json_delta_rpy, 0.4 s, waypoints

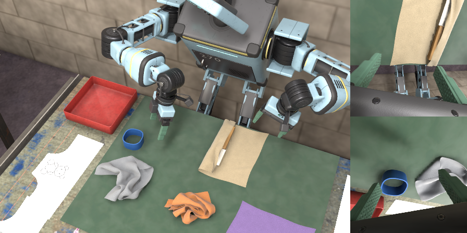R 559 -68 971, 26 -17 -95, 73 68 8, 97. L 418 294 998, -1 -34 -94, 0 -94 34, 90. Base. Camera 1398 460 2158, -58 -31 -75, -44 90 -3

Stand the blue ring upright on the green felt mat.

{"right": {"position": {"x": 2.7, "y": -44.0, "z": -11.8}, "rotation": {"roll": -8.2, "pitch": -9.8, "yaw": 23.1}, "grip": 0.92}, "left": {"position": {"x": 0.0, "y": -0.1, "z": 0.1}}}
